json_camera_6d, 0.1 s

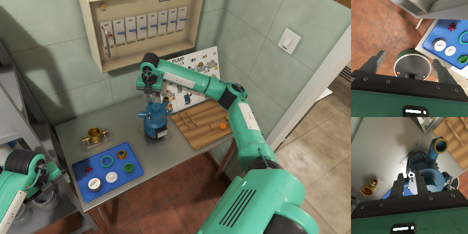R -125 -86 1078, -9 63 77, 99 14 0, 26. L -424 257 765, -9 63 77, 62 -57 54, 110. Base. Camera 996, 9 -63 -77
{"right": {"position": [-0.125, -0.086, 1.078], "rotation": [0.108, -0.765, 0.635, 0.990, 0.144, 0.004], "gripper": 0.026}, "left": {"position": [-0.424, 0.257, 0.765], "rotation": [-0.776, -0.530, 0.341, 0.623, -0.566, 0.540], "gripper": 0.110}, "base": [0.000, 0.000, 0.000]}

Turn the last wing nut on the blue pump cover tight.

{"right": {"position": [-0.133, -0.074, 1.062], "rotation": [-0.004, -0.775, 0.632, 0.996, 0.056, 0.076], "gripper": 0.036}, "left": {"position": [-0.424, 0.257, 0.765], "rotation": [-0.777, -0.530, 0.341, 0.623, -0.566, 0.540], "gripper": 0.110}, "base": [0.000, 0.000, 0.000]}
